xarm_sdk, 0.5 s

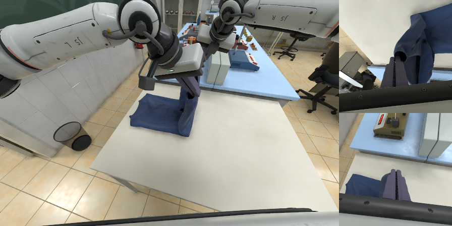R 700 -191 1093, 60 3 -80, -21 -96 -19, 3. L 452 -110 1095, 25 -54 -80, 50 78 -37, 3. Base. Head -3 48. Camera 149 -4 1333, 67 -4 -74, -5 -100 0
right.set_servo_cartesian([700.1, -190.7, 1093.3, -166.3, -34.8, -20.0])
right.set_gripper_position(18)
left.set_servo_cartesian([452.3, -109.5, 1095.1, -155.1, 27.9, 159.8])
left.set_gripper_position(18)
base.move(0.0, 0.0, 0.0)
head.move(-3.1, 48.0)

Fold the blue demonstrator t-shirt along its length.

right.set_servo_cartesian([715.5, -121.8, 1094.1, -166.3, -35.0, -14.6])
right.set_gripper_position(38)
left.set_servo_cartesian([461.1, -65.2, 1094.9, -155.0, 28.0, 165.2])
left.set_gripper_position(30)
base.move(0.0, 0.0, -5.2)
